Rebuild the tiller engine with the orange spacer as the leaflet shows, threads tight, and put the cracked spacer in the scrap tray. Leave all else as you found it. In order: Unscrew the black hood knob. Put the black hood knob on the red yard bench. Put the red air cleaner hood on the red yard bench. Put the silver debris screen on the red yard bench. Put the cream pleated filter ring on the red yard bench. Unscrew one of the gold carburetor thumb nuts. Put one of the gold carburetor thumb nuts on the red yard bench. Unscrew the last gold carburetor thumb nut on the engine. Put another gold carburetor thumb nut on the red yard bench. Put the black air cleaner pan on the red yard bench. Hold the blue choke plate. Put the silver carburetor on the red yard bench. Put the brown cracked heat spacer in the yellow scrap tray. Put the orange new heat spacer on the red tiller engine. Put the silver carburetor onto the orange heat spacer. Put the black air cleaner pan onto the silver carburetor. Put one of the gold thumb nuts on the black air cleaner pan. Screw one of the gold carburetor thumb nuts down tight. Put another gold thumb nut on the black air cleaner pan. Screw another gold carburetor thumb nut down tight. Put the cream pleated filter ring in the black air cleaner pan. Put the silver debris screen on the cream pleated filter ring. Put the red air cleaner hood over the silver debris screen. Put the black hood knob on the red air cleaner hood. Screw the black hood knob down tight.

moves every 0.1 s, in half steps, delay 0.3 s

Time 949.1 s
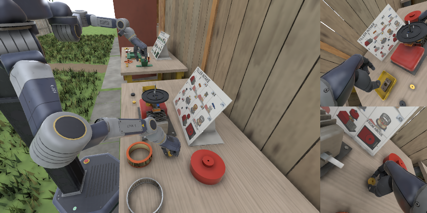C534 R515645365500600499598500521009t515529624i515562625m507543572r490540563l479540557e448556303 L469569499500600500403500522022t515479624i516428625m506457574r490460566l479460559e369511529

R485412543500478500500m500500497l500500498e533428496
R480408551500474500500m500500497r500501497l500500498e532420498
R479406552501470502500
R479406552501466502500t501517495m500500497r500501498l500501498
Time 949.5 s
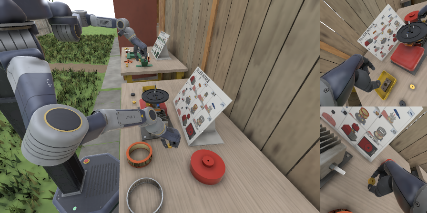C534 R513632369500600500596500526008t515529624i516562625m507544568r490540560l479540554e450547301 L469569499500600500403500522022t515479624i516428625m506457574r490460566l479460559e369511529

R480408551500464500500
R480408553500462500500e525404524 Le503502501
R479410556501462502500m500501499r500502499e520404528
R477412560501464502500e515422531
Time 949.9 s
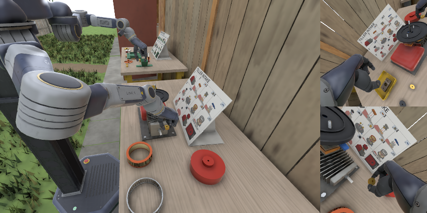C534 R509611380500600500588500548008t516529624i515562625m507544565r490541557l478541552e456529301 L469569499500600500403500522022t515479624i516428625m506457574r490460566l479460559e369511529

R475416564500464500500e512444530
R475422568500466500500e514466529
R475428568501470502500e517482530
R476438566501474502500e519488533
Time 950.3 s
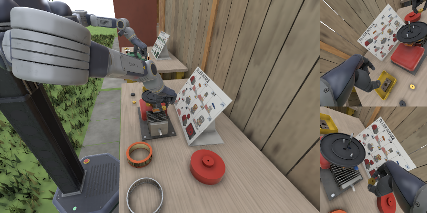C534 R505592393500600500571500570009t516529624i515562625m507544563r490543556l478541551e460510306 L469569499500600500403500522022t515479624i516428625m506457574r490460566l479460559e369511529

R476448558500478500500e518488536
R479464552502484499500e517494534
R483480544503490501500e516500528
R486508530501494502500
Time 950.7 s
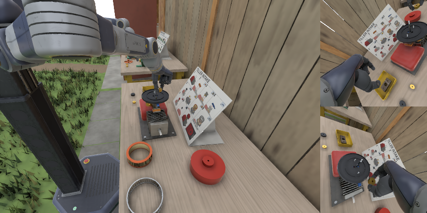C534 R500576408500600500553500585009t516529624i515562625m507545563r490543556l478541551e464504313 L469569499500600500403500522022t515479624i516428625m506457574r490460566l479460559e369511529

R492532517500496500500
R494552506
R497562499
R498560497e510528512
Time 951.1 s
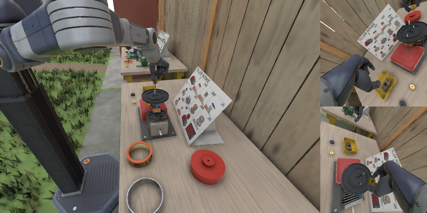C534 R496572418500600500545500590009t516529624i515562625m507545563r490543556l478541551e467503320 L469569499500600500403500522022t515479624i516428625m506457574r490460566l479460559e369511529

R499548498
R497532499
R496520498
R498510497
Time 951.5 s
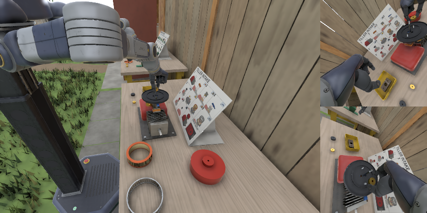C534 R496585419500600500544500590009t516529624i515562625m507545563r490543556l478541551e470509322 L469569499500600500403500522022t515479624i516428625m506457574r490460566l479460559e369511529

R499504498
Rt500517495i503484495
hold
hold
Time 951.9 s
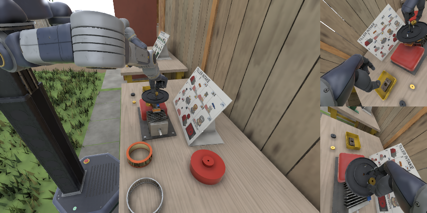C534 R496590419500600500544500590009t516529624i515562625m507545563r490543556l478541551e471512323 L469569499500600500403500522022t515479624i516428625m506457574r490460566l479460559e369511529

R499500498
hold
R499506498
R498510497
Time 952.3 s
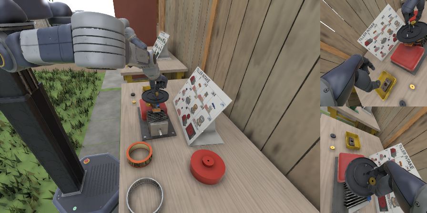C534 R496590419500600500544500590009t514530624i516562625m507545563r490543556l478541551e471512323 L469569499500600500403500522022t515479624i516428625m506457574r490460566l479460559e369511529

R498508497
R499504498
hold
hold
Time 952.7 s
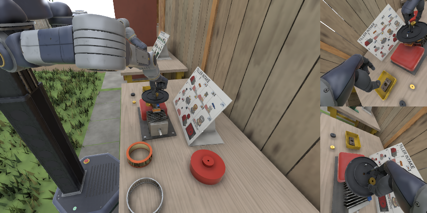C534 R496592419500600500544500590009t514530624i516562626m507545563r490543556l478541551e471513323 L469569499500600500403500522022t515479624i516428625m506457574r490460566l479460559e369511529

hold
R496502498
R496506498
R499506498
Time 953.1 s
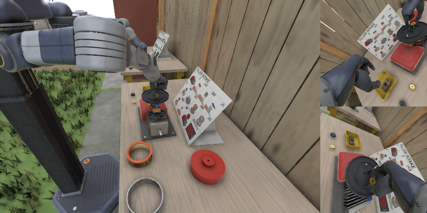C534 R496593419500600500544500590009t514530624i516562626m507545563r490543556l478541551e471514323 L469569499500600500403500522022t515479624i516428625m506457574r490460566l479460559e369511529

R499506498t503516495
R498504497
R498504497500504500500t502514496i501485495
R496502498500524500500t501512497i501488496e503500508
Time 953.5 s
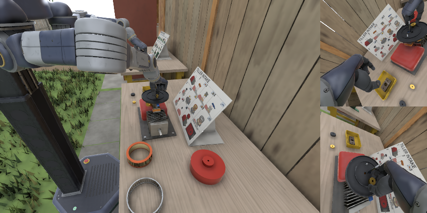C534 R496594419500600500544500590009t514530624i516563626m507545563r490543556l478541551e471514323 L469569499500600500403500522022t515479624i516428625m506457574r490460566l479460559e369511529

R496500498498546501500t501510498i501490497
R498498497500562500500t501508498
R498498497500576500500t501507498i501491497
R499498498499584498500t501506498i501492498
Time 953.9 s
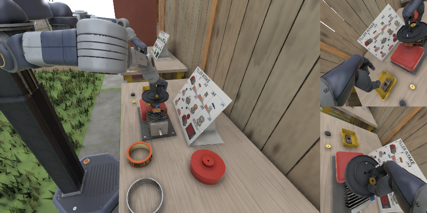C534 R496595419500600500555500584009t515530624i515563626m507545563r490543556l478541551e471515324 L469569499500600500403500522022t515479624i516428625m506457574r490460566l479460559e369511529

R499498498499596498500e523530573
R499498498499608498500t501510497i502489497
R499498498499616498500t501513497i502486496e515530612
R498498497499618498500t502512497i502488497
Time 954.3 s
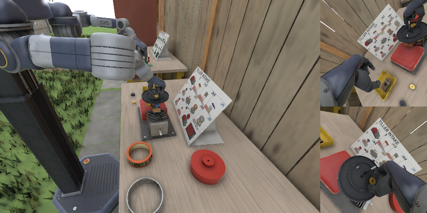C534 R496595419499600500592501540010t515529624i515563626m507545563r490543556l478541551e474520330 L469569499500600500403500522022t515479624i516428625m506457574r490460566l479460559e369511529

R498498497499606498500t501506499i501495499e498530596
R498498497498586501500t501500500i500501500
R498498497498534501500t501498500i500502500
R496498498498470501500t501497500i499503500
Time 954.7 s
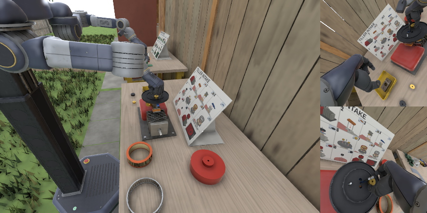C534 R496595419500600501590500457010t514529624i516562626m507545563r490543556l478541551e477527351 L469569499500600500403500522022t515479624i516428625m506457574r490460566l479460559e369511529

R498496497500422500500t501496500i500504500e506470439
R498498497500396500500t500498500
R498498497500386500500i500503500m500499503r500499502l500499501e495466396
R498498497501382502500m500499507r500499504l500499503e486468393
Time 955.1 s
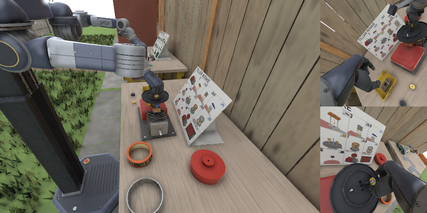C534 R496595419500600500587500451014t515526624i515566626m507545563r490543556l478541551e476530358 L469569499500600500403500522022t515479624i516428625m506457574r490460566l479460559e369511529

R496498498501388502500m500498507r500497505l501497504e479470404
R496500498503400501500m499500506r500499506l501499505
R499498498503410501500t500505500i500493500m499501505r500499506l501499506e482454454
R501498497503426501500l500500504e488436481
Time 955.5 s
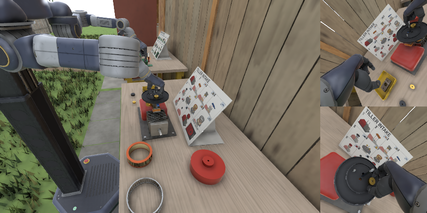C534 R496595419499600499594501534017t515524624i515569626m507543568r490542559l478540553e476522337 L469569499500600500403500522022t515479624i516428625m506457574r490460566l479460559e369511529

R501496497503442501500t500505500i500498499e492448495
R500496500502464499500t500501499i500494498e498464511
R500496500502504499500t500505498i501489497m500500499r500500499l500501499e500468519
R499498498503534501500t501510497i502485496m500500497r500500497l501500497e503486519
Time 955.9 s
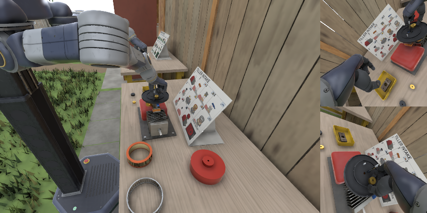C534 R496595419500600499556501583011t515529624i515567626m506544574r490540565l479539559e472512326 L469569499500600500403500522022t515479624i516428625m506457574r490460566l479460559e369511529

R498498497501550502500t502515496i503482495m500500497l501501497
R498498497500566500500m500500497r500500497
R498498497499580498500m500500497r500500497l500500498e517534537
R499498498500592500500m500500497l500500498e519530564
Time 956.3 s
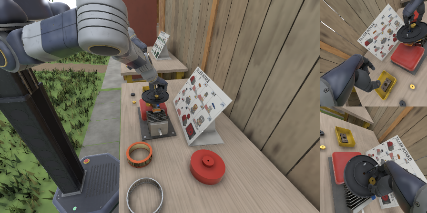C534 R496595419500600500562500579008t515530623i515564625m506544572r490540564l479539557e472506329 L469569499500600500403500522022t515479624i516428625m506457574r490460566l479460559e369511529

R499498498500606500500t501512497i502485495m500500497r500500497l500500498e520530587
R499498498499616498500t502511497i502487496m500500497l500501498e517534603
R499498498499620498500t501509497i501489496m500500497r500501497l500501498e509536606
R496498498497610499500t502508498i501491497m500500497l500501498
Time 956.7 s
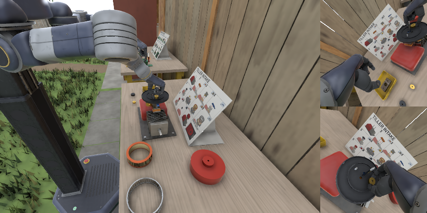C534 R496595419499600500596501527008t515530624i516563626m506544568r491540560l479540555e475512336 L469569499500600500403500522022t515479624i516428625m506457574r490460566l479460559e369511529

R496498498497592499500i501492498m500500497l500501498e497532576
R496498498498566501500t503513497i502489497m500501498r499501499
R496498498500532500500t503515496i502487496l500501499
R496498498500510500500i502486496r499501499
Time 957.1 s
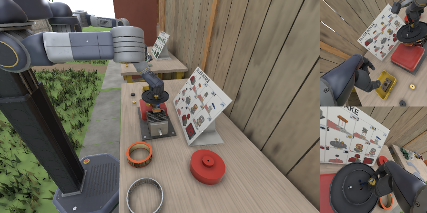C534 R496595419500600500585500447009t514529624i515562625m506544564r491541557l478541552e477519357 L469569499500600500403500522022t515479624i516428625m506457574r490460566l479460559e369511529

Rt503512497i502487496r500502499
R499498498t502511497i501488496
R499498498500498500500t501506499i500493498r500501500
R499498498500496500500t500501500i500499500r500499500
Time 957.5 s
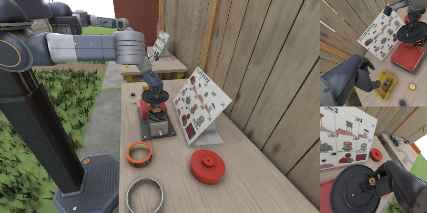C534 R496595419500600500571500429009t515530624i516563626m506545563r490542556l478542551e476523363 L469569499500600500403500522022t515479624i516428625m506457574r490460566l479460559e369511529

R498498497500482500500t500499500i501501500
R498498497500458500500t500498500i500502500r500499500e504482469
R499498498500430500500t500497500i500503500
R501498497500404500500t500496500i500504500e502466422
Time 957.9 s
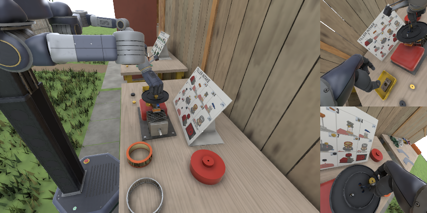C534 R496594419500600500573500432011t515529624i515564626m506545563r490542556l478542551e476522363 L469569499500600500403500522022t515479624i516428625m506457574r490460566l479460559e369511529

R498500497500388500500e497462407
R497498495501384502500t500499500i500502500m500499505r500499502l500498504
R496498498503390501500m500499506r500499506l500499503e483472399
R498500497502402499500m500500506r500499505l501498505
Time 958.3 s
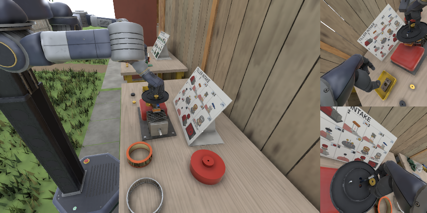C534 R496595419500600500599500485016t515525624i516568626m506545563r490542556l478542551e477517352 L469569499500600500403500522022t515479624i516428625m506457574r490460566l479460559e369511529

R499498498500412500500t500501500i499498499m500499506r500499507l501498505e481468445
R499498498501426502500t500505500i499494499m500499506l501499505e485462474
R499498498503444501500i500494500e490458499
R502498499503454501500t500504500i500501500
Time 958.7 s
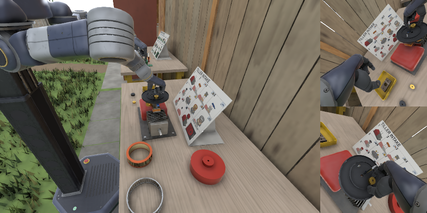C534 R496595419500600499580501560017t515524624i516569626m506544569r490540562l478540556e474511333 L469569499500600500403500522022t515479624i516428625m506457574r490460566l479460559e369511529

R499498498503468501500i501497499m500501500e497486502
R499498498502502499500t501506498i501491497m500500498r500501498l500500498e499496503
R498498497500530500500t501513496i502485496m500500497r500500497e503516498
R496498498500542500500t501514495i502485495m500500497r500500497l501500497
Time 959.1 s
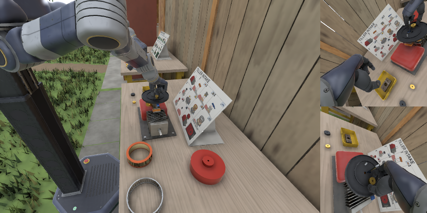C534 R496595419500600500549501587011t515529624i515567625m506543574r490540566l479539559e471503330 L469569499500600500403500522022t515479624i516428625m506457574r490460566l479460559e369511529

R496500498500560500500t502515495i502484495m500500497r500500497e512560500
R499498498500582500500t503514496m500500497r500500497l501501498
R501496497500598500500m500500497r500500497l500500498
R499498498499608498500m500500497r500500497l500500498e522534586
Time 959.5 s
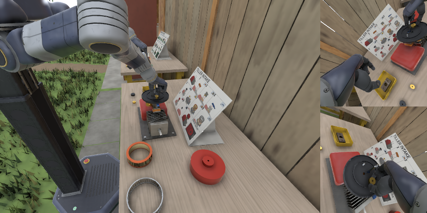C534 R496595419500600500567501574007t514531623i515564625m507544571r490540563l479539557e472505330 L469569499500600500403500522022t515479624i516428625m506457574r490460566l479460559e369511529

R499498498499616498500m500500497l500500498
R499498498499618498500m500500497r500501498l500501498e510528608
R499498498497610499500t501510498i501492498m500500499l500500499e503518605
R498496497497594499500t500502500i500499500m500500501r500500501l500500501
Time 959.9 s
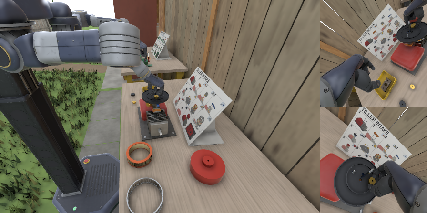C534 R496595419500600501600500507008t515530624i515563625m507544567r490540559l479540554e476516339 L469569499500600500403500522022t515479624i516428625m506457574r490460566l479460559e369511529

R498496497498558501500t501499500i500502500m500500502e495516548
R498498497500494500500t501498500i500503500
R499498498500438500500t501498500i500503500e504474455
R500500496500404500500
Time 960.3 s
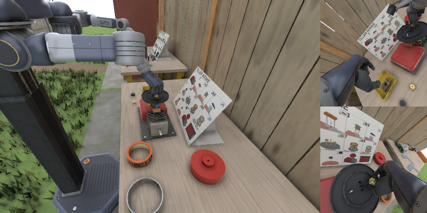C534 R496594419500600500577500437010t514529624i515564625m507544566r491540559l479540553e477522360 L469569499500600500403500522022t515479624i516428625m506457574r490460566l479460559e369511529

R500500496500388500500i500500499e498464404
R498498497500382500500t500500499i500499500e490462395
R496498498501386502500e482470402
R497500499501400502500t500498500i500501501m500500502r500500502l500500502e481474422
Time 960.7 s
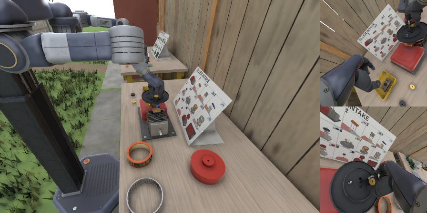C534 R496594419500600500598500482014t515526624i515567625m507544567r491540559l479540554e477519352 L468569499500600500403500522022t515479624i516428625m506457574r490460566l479460559e369511529

R497500499503410501500i500502500m500500504l500500503
R497498499503424501500t500503500i500496500m499500507r499500506l500499505e484466465
R499496498503440501500t500504500i500496500e490456495
R501496497502452499500t500504500
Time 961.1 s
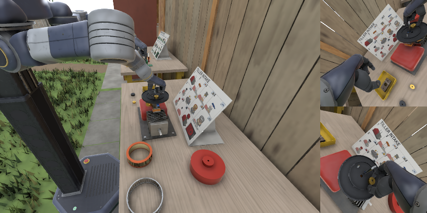C534 R496595419499600499581501558015t515526624i515567625m507544568r491540561l478540555e474511333 L469569499500600500403500522022t515479624i516428625m506457574r490460566l479460559e369511529

R499498498502468499500t500499500i500498499e497484502
R499500498503502501500t501503499i501494498m500500499l501500499e499496503
R497498499500530500500t501510497i502488496m500500497r500500497l501500497e503506505
R496498498500544500500t501507498i501491498
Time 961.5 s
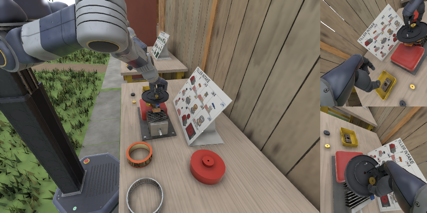C534 R496594419500600499549501587010t515529624i515566626m506543574r490540566l478539559e471504329 L469569499500600500403500522022t515479624i516428625m506457574r490460566l479460559e369511529

R496498498500560500500t501507499i501490498m500500497r500500497l501500497
R497498499500576500500t502509498i501489497m500500497r500500497l501501498e516536528
R499498498501586497500t502510497i502487496m500500497l501501498
R499498498499600498500t503512496i502486495m500500497r500500497l500500498e520532580
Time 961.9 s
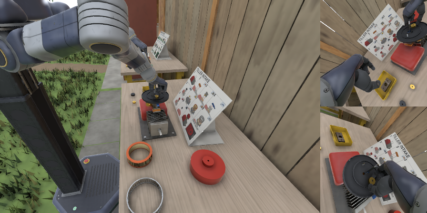C534 R496595419499600500568501573008t514530623i516564625m506544572r490540563l479539557e472505330 L469569499500600500403500522022t515479624i516428625m506457574r490460566l479460559e369511529

R499498498500614500500t503513496i502485495m500500497l500500498e517524601
R499498498499618498500t503515496m500500497r500501497l500500498
R497496499499614498500m500500497l500501498e503536600
R497498499497598499500m500500497r500501498
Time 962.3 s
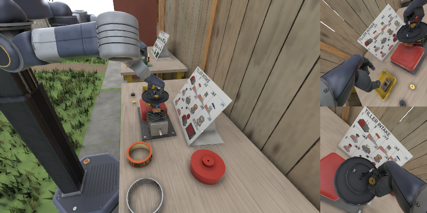C534 R496595419499600500599501512008t515530623i516563625m506544568r490540560l479540554e476512340 L469569499500600500403500522022t515479624i516428625m506457574r490460566l479460559e369511529

R499498498497576499500
R498496497500542500500m500501498r500501499l500501499
R498498497500514500500
hold
